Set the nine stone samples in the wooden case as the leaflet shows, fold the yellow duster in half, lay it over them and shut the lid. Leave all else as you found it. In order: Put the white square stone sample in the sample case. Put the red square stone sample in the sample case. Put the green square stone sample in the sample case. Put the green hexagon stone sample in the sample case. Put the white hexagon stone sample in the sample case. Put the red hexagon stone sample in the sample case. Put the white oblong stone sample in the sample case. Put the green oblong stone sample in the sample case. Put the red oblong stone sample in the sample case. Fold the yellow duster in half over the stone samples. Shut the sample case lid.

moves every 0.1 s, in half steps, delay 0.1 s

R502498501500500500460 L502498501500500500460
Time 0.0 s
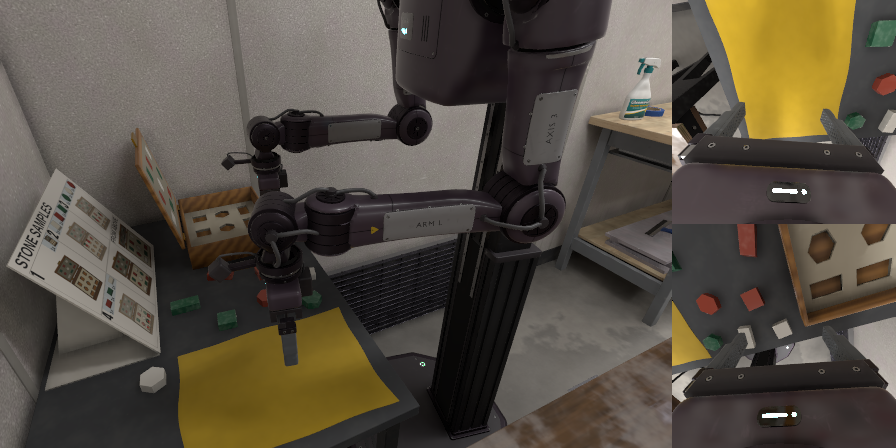C530 R458618459500600500481500598110e545565484 L476620363500600500481500598110e566565373

R508506503500500500460 L510500499499498502460
R517516504500500500460 L523502501500494504460
R536522507 L535502501498488506500
R557526511 L540502500497480512500
R578522515500500500460 L543502499495474516461
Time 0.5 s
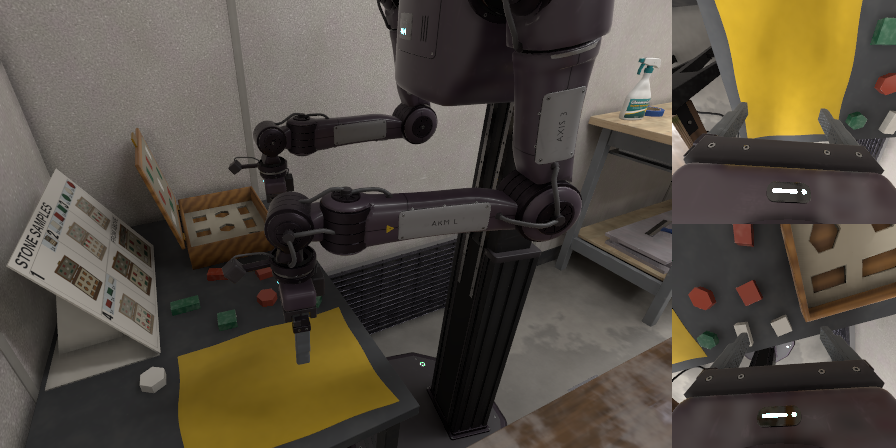C530 R463622460500600500481500598096e549565485 L481621363496600499474500597096e572565373

R593512518500500500460 L544504502494470517500
R600504519499500502470 L542504501492468519500
R600498519 L542504498491468518500
R600494519 L540504500489468517500
R600494519 L541504503489468517500
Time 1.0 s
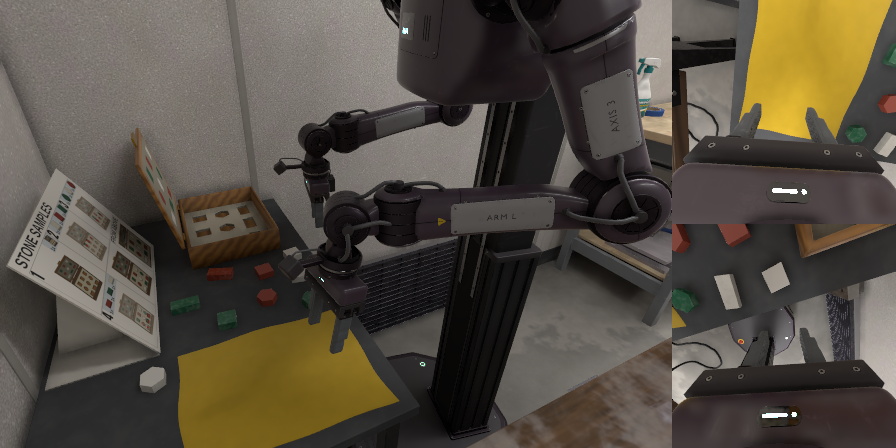C530 R489624465499600500481500598044e571556493 L492622363482598488447500585064e590558360

R593494518 L539504502490470515500
R585494517 L539504502490472512500
R567494515 L539504499491478511500
R546496510 L537504498494486506500
R524498506 L528502501497494501500
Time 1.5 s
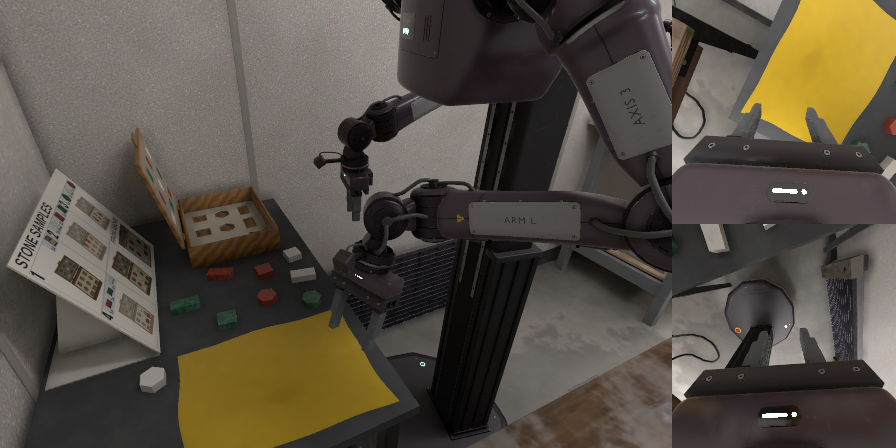C530 R511622469499600500481500598044e588540505 L503623363474593473428500569064e584548330

hold
R502500501 L502500501
L501500503500500500500
hold
L500500500
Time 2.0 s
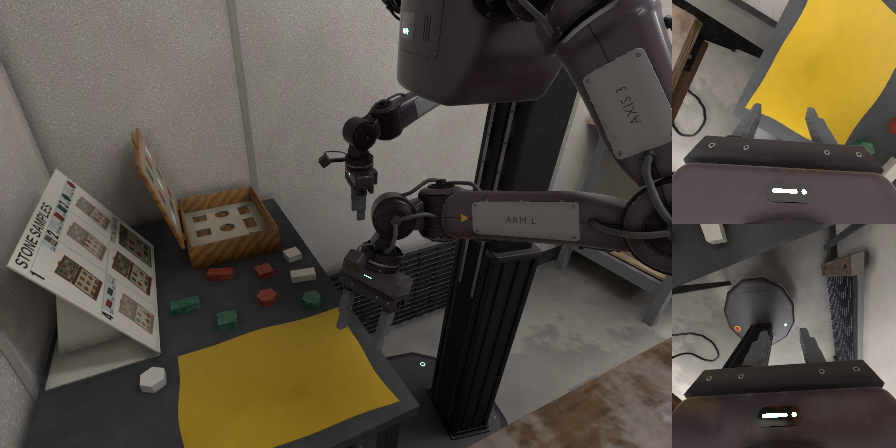C530 R513622470500600500481500598044e590537507 L505623364475593472426500568064e582547327

hold
hold
B501497496
B504488487
B509476474
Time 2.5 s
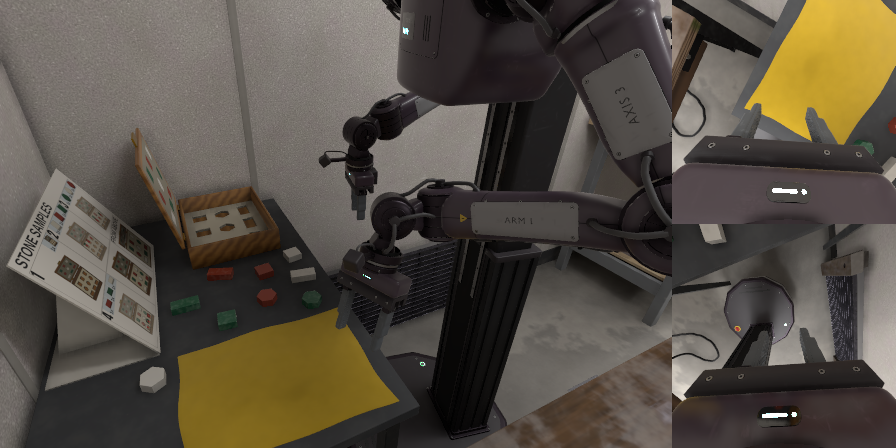C530 R513622470500600500482500598044e590537507 L504623364474593473427500568064e581547327

B513465461
B516456450
B518448443
B519443437
B519440434
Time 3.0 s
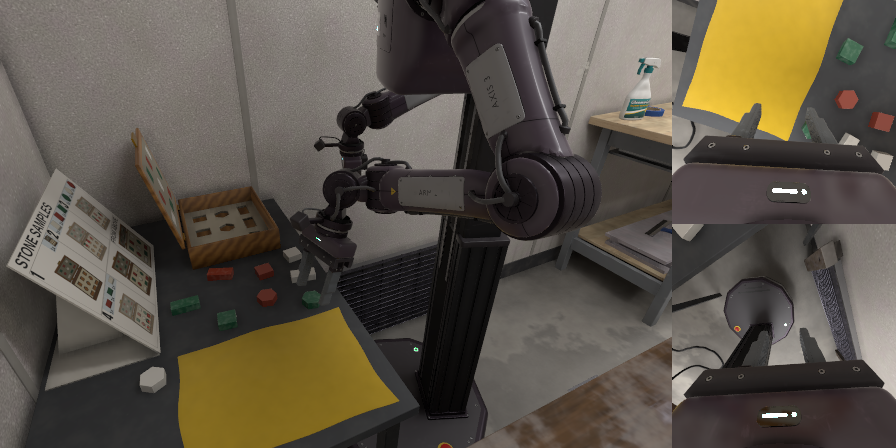C530 R509622501500600500499500600044e592537520 L482623397470593478440500580064e554547345

B519440433
B519442436
B517448441
B515454449
B513463458
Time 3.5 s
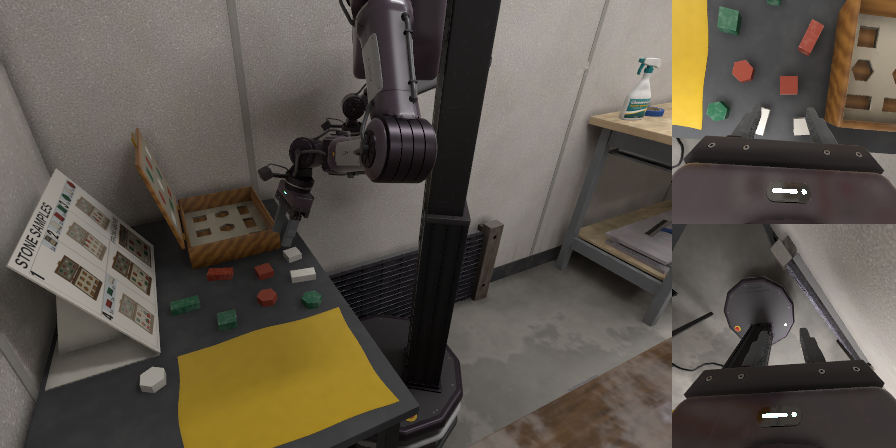C530 R513622542500600499523501597044e599537542 L463623449466593485461500592064e520547380

B510474470
B506485483
hold
hold
hold
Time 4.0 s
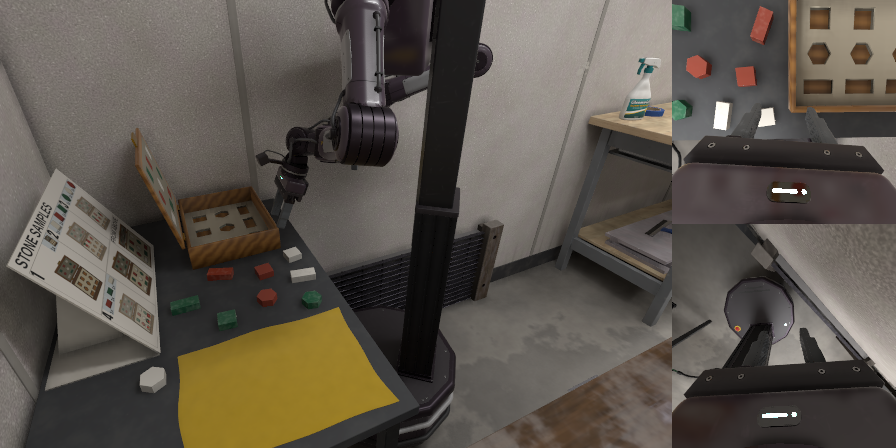C530 R517622555499600499531501595044e603537550 L459623465464593488468500595064e509546396

hold
hold
hold
hold
hold
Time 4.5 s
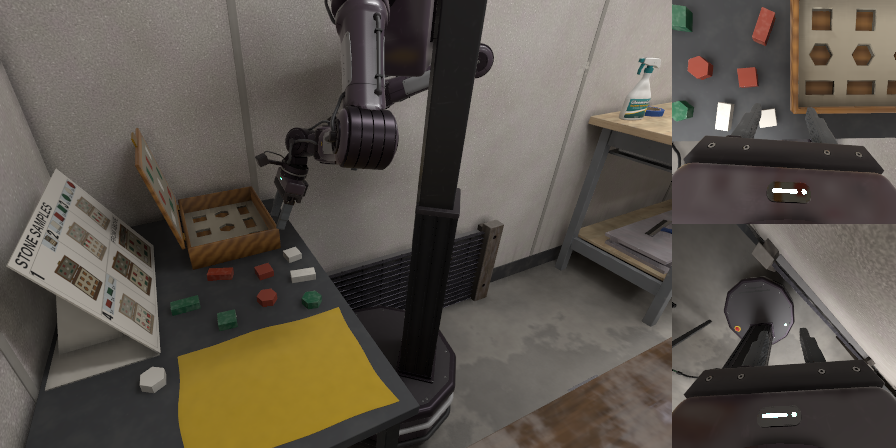C530 R517622554500600500531500595044e603537549 L459623465464593488468500595064e509547396

hold
L511502493500498500500
L521508487500494500500
L531520482500488500500
L538530479500480500500
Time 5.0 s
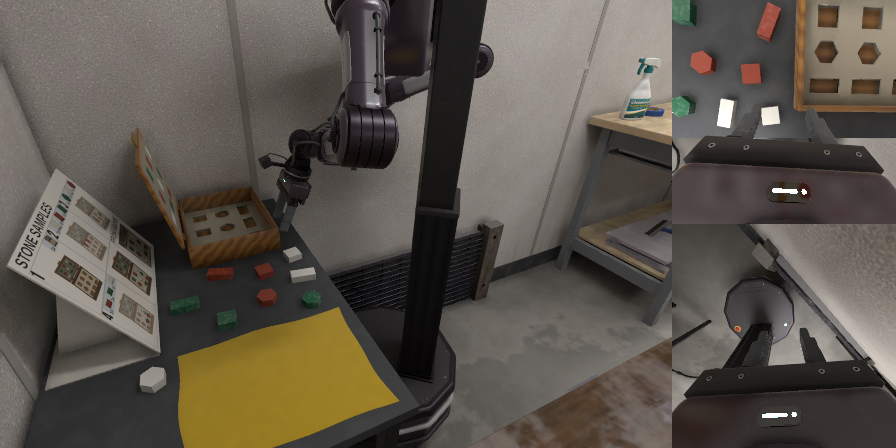C530 R517622554500600500531500595044e603537549 L462625463465593487465500594064e509546395

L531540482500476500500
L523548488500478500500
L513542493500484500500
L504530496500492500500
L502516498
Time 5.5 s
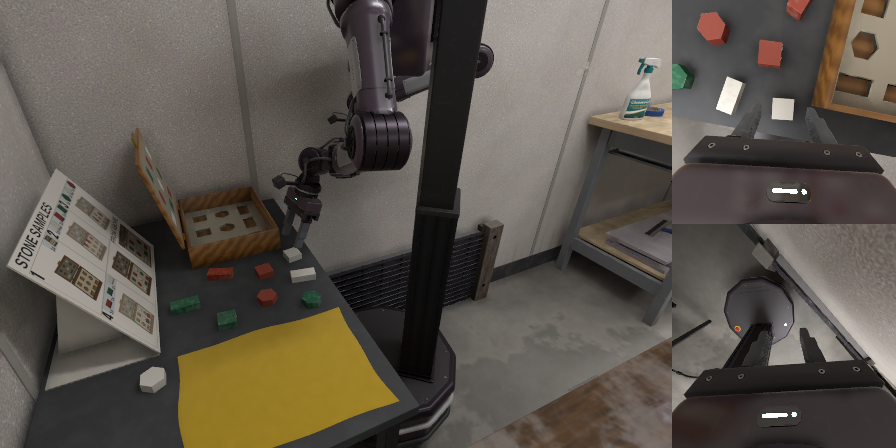C530 R517622554499600500531500595044e603537549 L468636459468593481449500586064e515549399

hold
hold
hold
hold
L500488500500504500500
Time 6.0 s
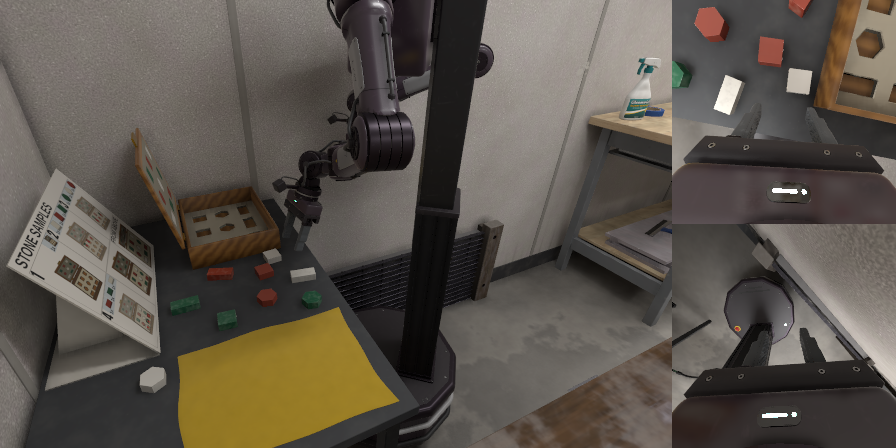C530 R517622554500600500531500595044e603537549 L468637459468593481449500586064e516549400

L500478500500510500500
L500476502502518500500
L498478500502528498500
L498478500500534496500
L496480500500536496500
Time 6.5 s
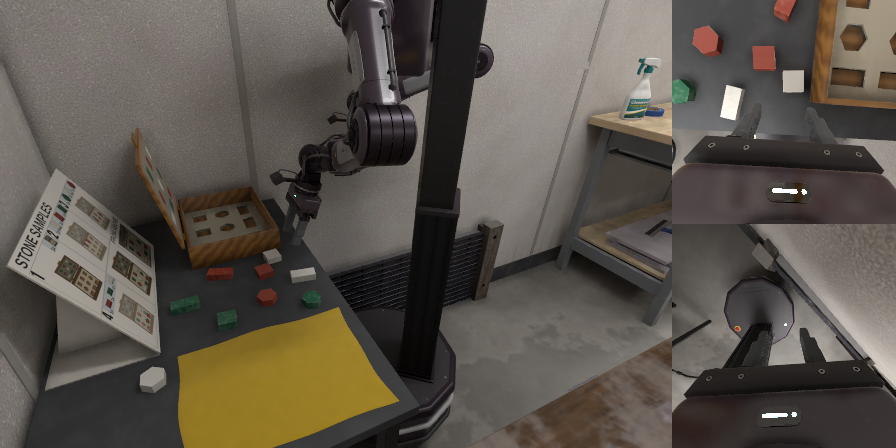C530 R517622554500600500531500595044e603537549 L468632459466593487464500593064e516545395

L494482500500536496500e500464466
L494482500500536496500
L492484499502538498500
L490486499500538496500
L488488499500536496500
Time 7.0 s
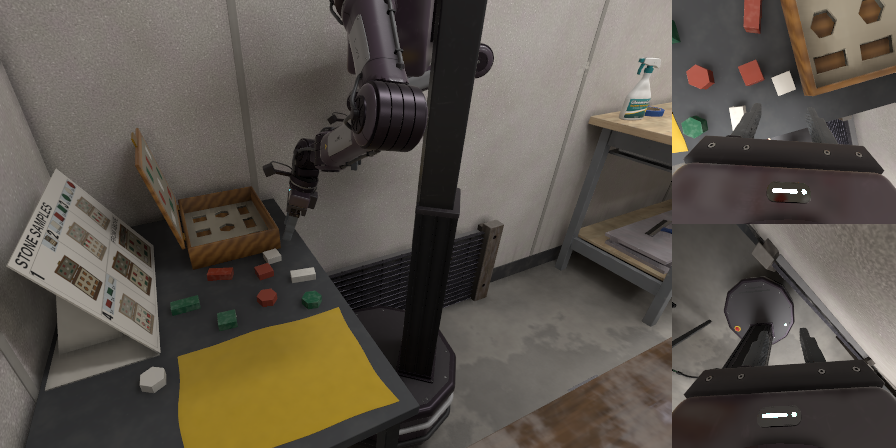C530 R517622554500600500531500595044e603537549 L466627459467594500499500600064e517536386

L484492499500536496500
L484496499500538496500
L484500499498538496500
L484504499498536496500
L484506499498536498500e470496496
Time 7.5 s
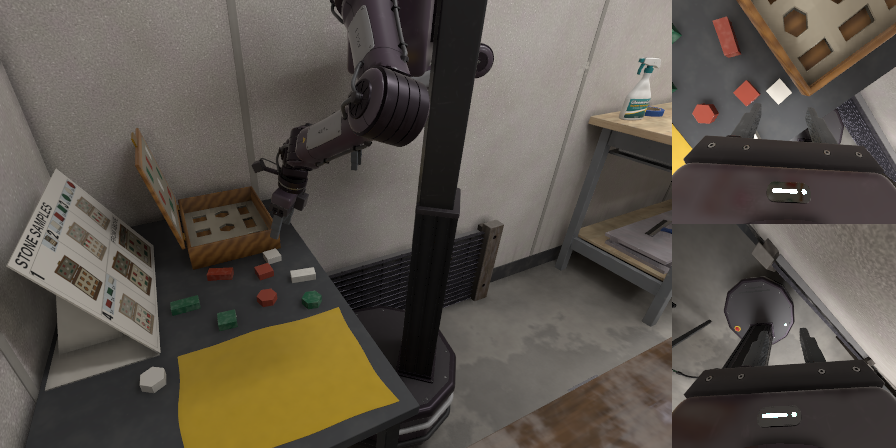C530 R517622554499600500531500595044e603537549 L461626458472596510534500594064e516532383

L486510499498538498500
L488512501498538496500
L492514501498536496500
L494514500498536498500
L496516500496538498500
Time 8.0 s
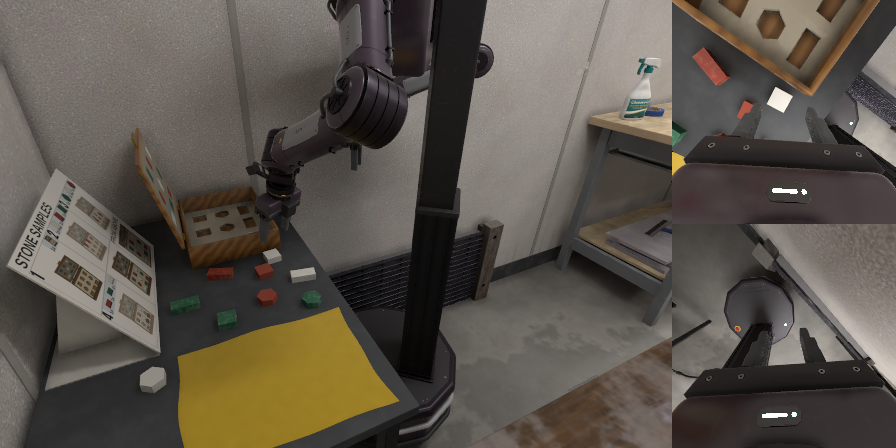C530 R517622554500600500531500595044e603537549 L458629458480596517564500577064e508532383

L498518500496538498500
L498518502498534498500
L500520502498530498500
L500522502498522498500
L500520500498514500500
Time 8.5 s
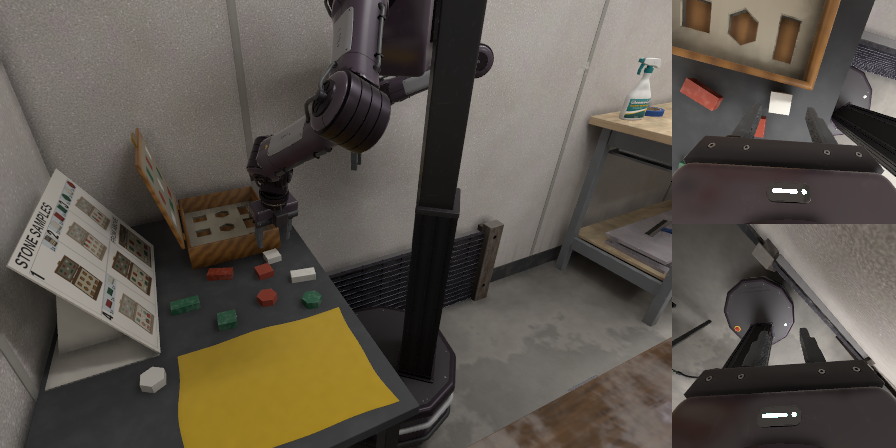C530 R517622554500600500531500595044e603537549 L457635458487597520585500552064e503534385

L502512500
hold
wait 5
L502498502
hold
hold
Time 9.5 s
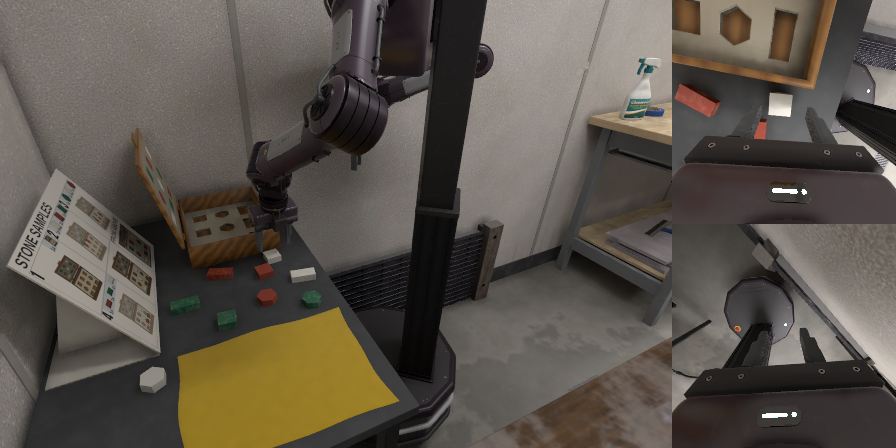C530 R517622554500600500531500595044e603537549 L457637458488597519587501549064e502535386

hold
L496508502500502498500
L492520501
L494530500
L498532500
L502524500
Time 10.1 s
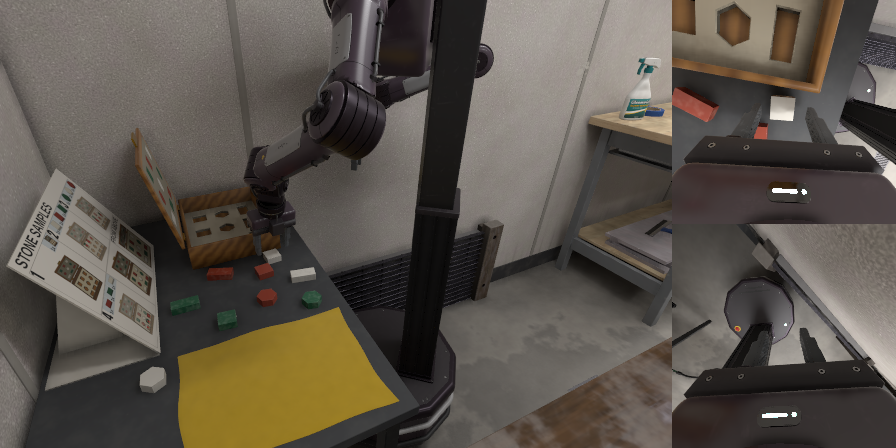C530 R517622554500600500531500595044e603537549 L455641458489597520588500548064e502538388

L500516500
hold
hold
hold
L502500500500500500468
hold
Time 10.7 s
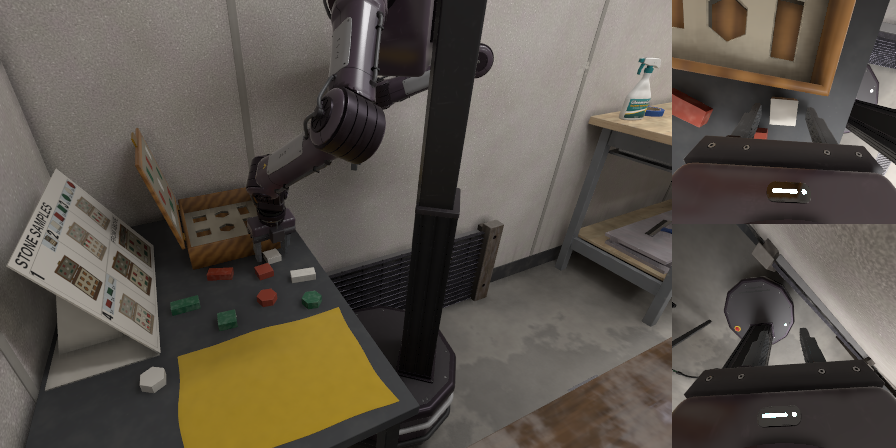C530 R517622554500600500531500595044e603537549 L455645458489597520588500548064e502540390

hold
hold
hold
hold
hold
hold
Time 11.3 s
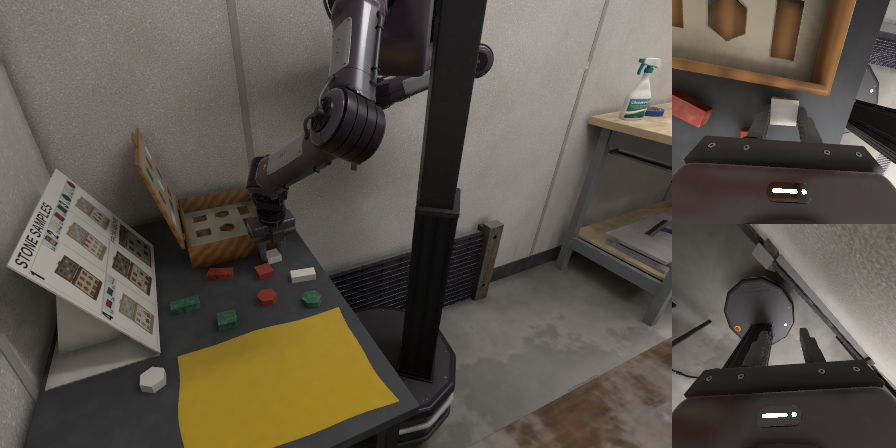C530 R517622554500600500531500595044e603537549 L455645458489597520588500548037e502540390

L502490500500500500494
L502476500
L502452500500498500500
L502426502500494500500
L496412506500486500500
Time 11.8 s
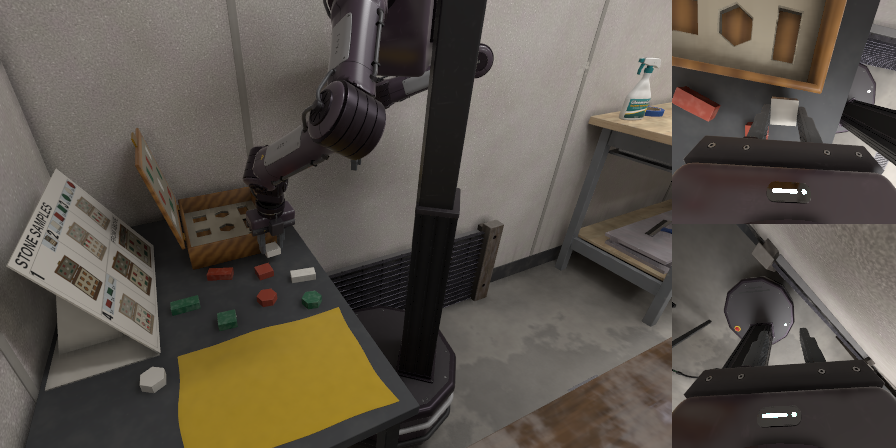C530 R517622554500600500531500595044e603537549 L455638458489597520587500549037e502537388

L485412513500476500500
L472434524500466500500
L455466537500462500500
L445490546500462500500
L442498548500462500500
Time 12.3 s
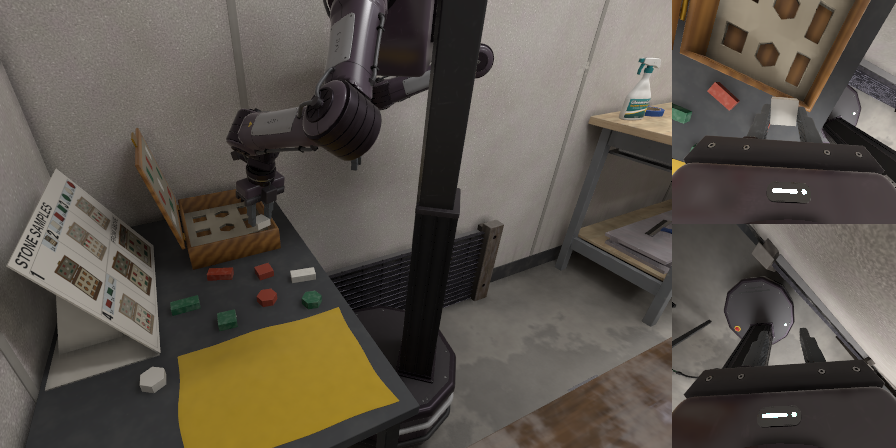C530 R517622554500600500531500595044e603537549 L447621464484597516570500571037e500537388

L444498548500462500500
L445498546498462500500
L445498546498462500500
L445498546500464500500
L445498546500464502500
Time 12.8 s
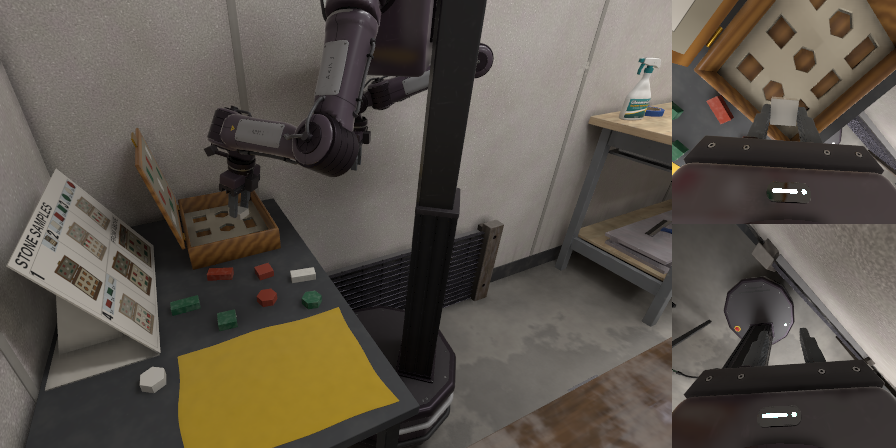C530 R517622554500600500531500595044e603537550 L431622477480598509540500592037e493553408

L445498546500462502500
L445498546500462500500
L445498546500462500500
L445496546500462502500
L445496544500462502500
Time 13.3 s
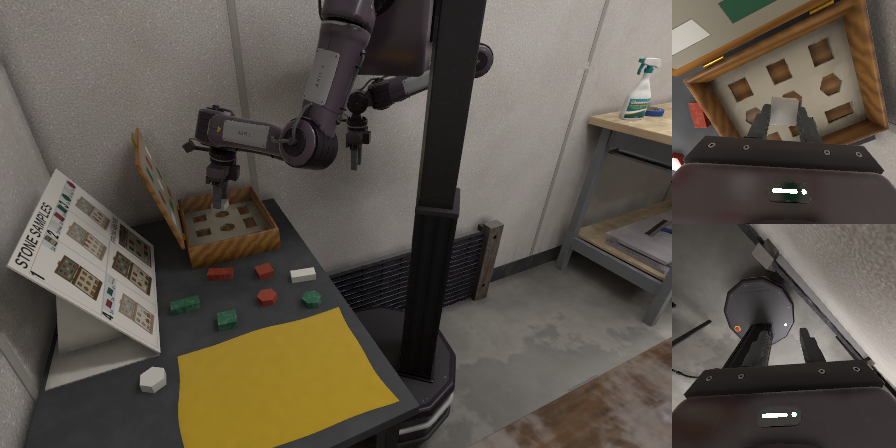C530 R517622554500600500531500595044e603537550 L415622490478598501505500600037e485560428

L445498544500462502500
L445498544500462502500
L438502548502464502500
L432510555502466500500
L445532546500474500500
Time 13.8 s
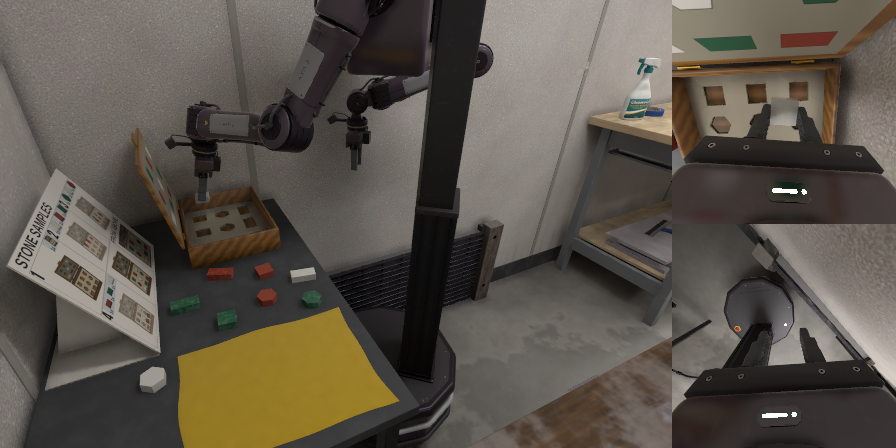C530 R517622554500600500531500595044e603537550 L398623503479598493470500595037e473556445

L472562524500486502500
L492572503502494502500
L500554496e485486517
L502530496
hold
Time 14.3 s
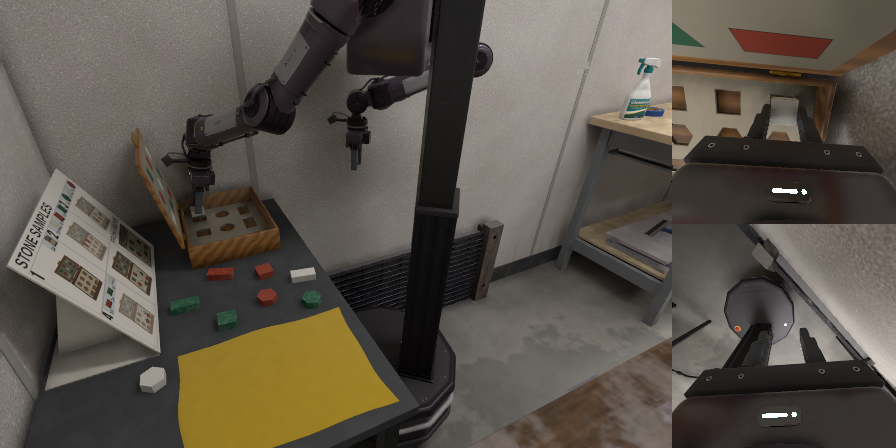C530 R517622554499600500531500595044e603537550 L392637508480598491460500592037e463549456

hold
hold
hold
hold
L504498498
L504498496
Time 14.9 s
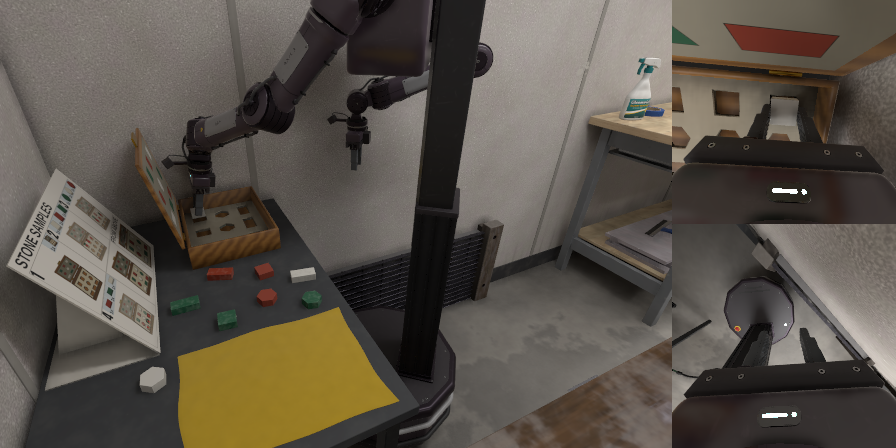C530 R517622554500600500531500595044e603537550 L392638508480598491460500592037e463549457

L504498496
hold
hold
hold
L502504500
L500508498
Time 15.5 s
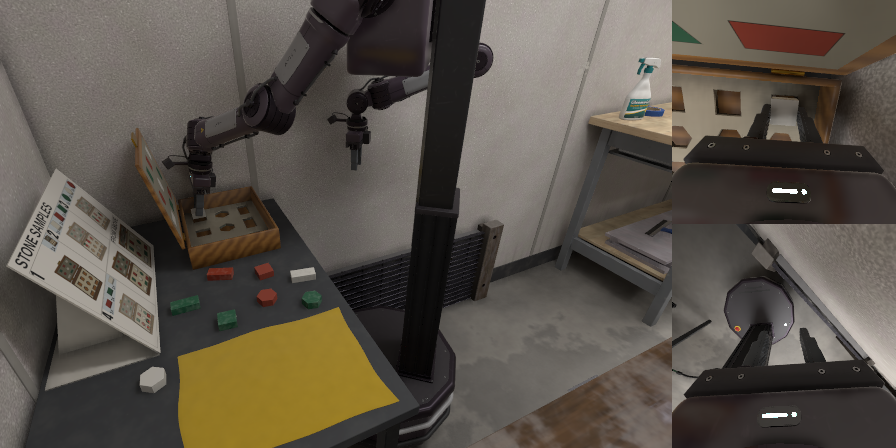C530 R517622554500600500531500595044e603537550 L392638507480598491460500592037e463549456

L500512498
L502514498
L504512498
L502508498
L502506498
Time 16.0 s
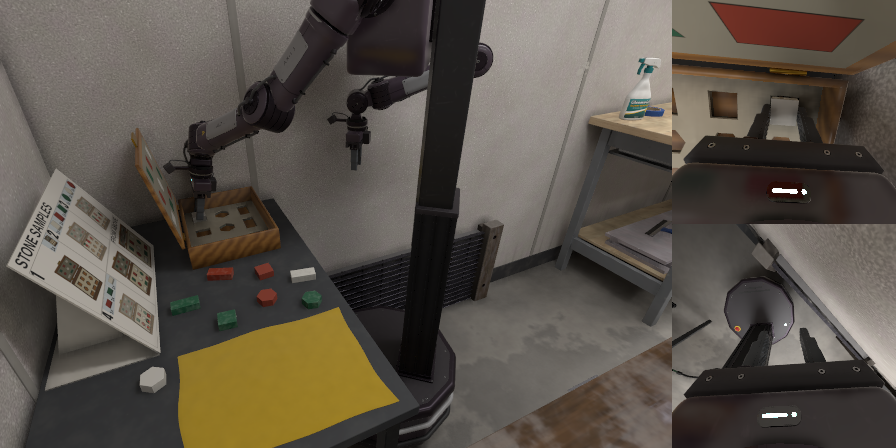C530 R517622554500600500531500595044e603537550 L392642507480598491460500592037e463548458

L502502500
hold
hold
hold
L502498498500500500510
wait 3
